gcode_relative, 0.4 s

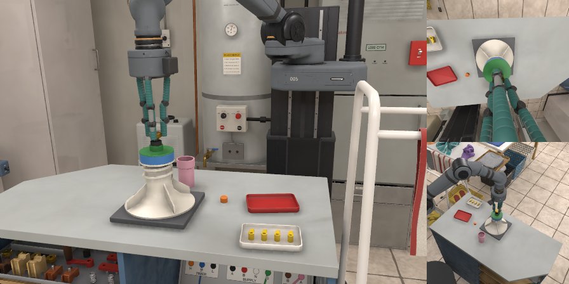R 552 -342 209, 0 0 -100, 64 -77 0, 27. Camera 1385 13 436, -93 -23 -28, -24 97 -2

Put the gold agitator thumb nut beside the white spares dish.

G91 G1 X0.0 Y-0.3 Z0.5 A-0.4 B-0.1 C40.6 S21.2
